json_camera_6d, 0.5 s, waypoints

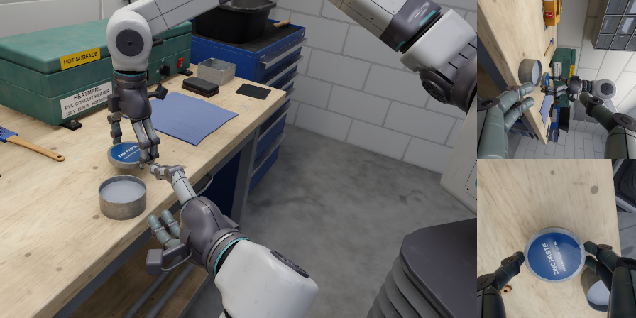R -224 -18 766, -13 84 53, 75 44 -50, 85, tips 0 -55 145, 12 47 147, -12 48 146. L -115 56 536, -64 -35 68, 3 -90 -43, 65, tips 0 42 145, 12 -40 147, -12 -40 147. Camera 1366, 13 -84 -53
{"right": {"position": [-0.224, -0.018, 0.766], "rotation": [0.649, -0.329, 0.686, 0.749, 0.435, -0.500], "gripper": 0.085, "thumb": [0.000, -0.055, 0.145], "index": [0.012, 0.047, 0.147], "middle": [-0.012, 0.048, 0.146]}, "left": {"position": [-0.115, 0.056, 0.536], "rotation": [-0.768, 0.255, -0.588, 0.031, -0.902, -0.431], "gripper": 0.065, "thumb": [0.000, 0.042, 0.145], "index": [0.012, -0.040, 0.147], "middle": [-0.012, -0.040, 0.147]}}

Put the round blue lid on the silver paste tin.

{"right": {"position": [-0.209, 0.000, 0.671], "rotation": [0.643, -0.339, 0.686, 0.755, 0.429, -0.496], "gripper": 0.070, "thumb": [0.000, -0.044, 0.146], "index": [0.012, 0.039, 0.146], "middle": [-0.012, 0.038, 0.146]}, "left": {"position": [-0.116, 0.056, 0.536], "rotation": [-0.768, 0.255, -0.588, 0.030, -0.902, -0.431], "gripper": 0.066, "thumb": [0.000, 0.042, 0.145], "index": [0.012, -0.041, 0.147], "middle": [-0.012, -0.041, 0.147]}}
